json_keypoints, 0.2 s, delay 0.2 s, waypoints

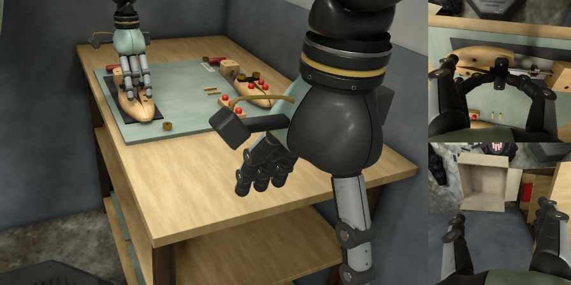R 375 -570 220, 0 0 -100, 0 100 0, 126, tips 0 -75 145, 23 74 147, 0 74 147, -23 74 147. L 381 143 63, 0 -10 -99, 0 99 -10, 16, tips 0 19 129, 23 -78 145, 0 -15 131, -23 -78 145. Base. Camera 181 -767 467, 38 76 -53, 91 -41 6
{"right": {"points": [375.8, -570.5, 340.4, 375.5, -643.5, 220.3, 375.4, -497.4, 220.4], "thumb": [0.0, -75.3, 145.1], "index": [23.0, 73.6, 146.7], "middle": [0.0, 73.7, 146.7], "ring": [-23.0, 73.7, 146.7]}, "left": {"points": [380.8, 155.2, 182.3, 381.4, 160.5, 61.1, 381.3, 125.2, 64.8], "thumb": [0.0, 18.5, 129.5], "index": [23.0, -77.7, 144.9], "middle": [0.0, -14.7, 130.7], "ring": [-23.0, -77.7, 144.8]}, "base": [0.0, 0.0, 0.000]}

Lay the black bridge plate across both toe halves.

{"right": {"points": [375.6, -570.7, 340.3, 375.5, -643.7, 220.2, 375.5, -497.6, 220.4]}, "left": {"points": [381.5, 154.1, 172.1, 381.7, 152.4, 51.6, 381.6, 131.7, 53.7], "thumb": [0.0, 14.2, 127.3], "index": [23.0, -78.0, 144.7], "middle": [0.0, -8.1, 127.5], "ring": [-23.0, -77.4, 145.0]}, "base": [0.2, -0.3, -0.001]}
